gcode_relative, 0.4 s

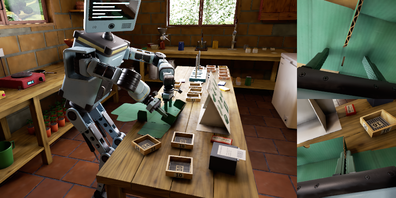R 511 -137 832, 81 -14 -57, -17 -99 0, 2. L 486 103 776, 1 -1 -100, -15 -99 1, 90. Base. Camera 713 -1303 1406, -24 90 -37, 97 25 -2

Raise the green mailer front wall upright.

T1 G91 G1 X-15.9 Y3.0 Z-11.6 A0.1 B0.1 C-0.2 S4.9
T2 G91 G1 X0.4 Y-0.2 Z0.2 A0.7 B1.4 C0.1 S89.8
